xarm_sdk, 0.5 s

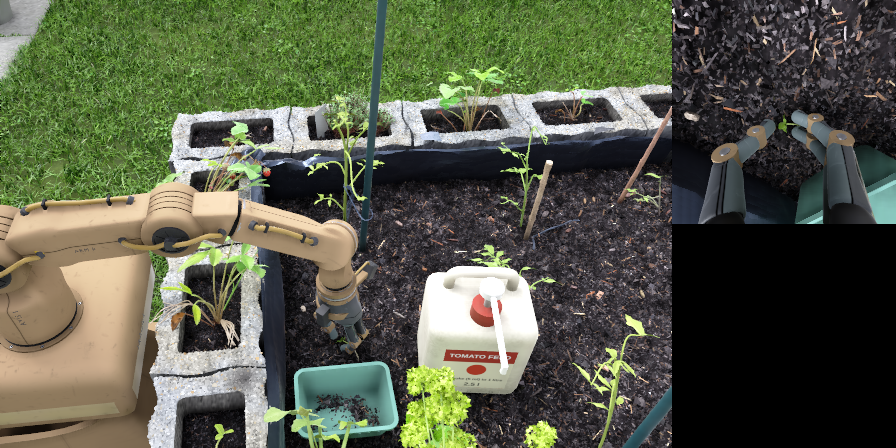R 502 -7 405, 5 0 -100, 72 -69 4, 16, tips 0 -16 122, 10 14 123, -10 14 123. Camera 439 -550 1225, 7 70 -71, 99 -11 0
arm.set_servo_cartesian([501.9, -6.6, 404.8, 177.9, -1.7, 46.1])
arm.set_gripper_position(131)
arm.move_thumb(0.0, -16.2, 122.3)
arm.move_index(9.7, 14.5, 123.3)
arm.move_middle(-9.7, 14.5, 123.4)

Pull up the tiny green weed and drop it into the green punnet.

arm.set_servo_cartesian([502.2, -6.9, 403.8, 177.8, -1.7, 46.2])
arm.set_gripper_position(0)
arm.move_thumb(0.0, -8.1, 122.4)
arm.move_index(9.7, 4.7, 123.4)
arm.move_middle(-9.7, 4.1, 123.5)
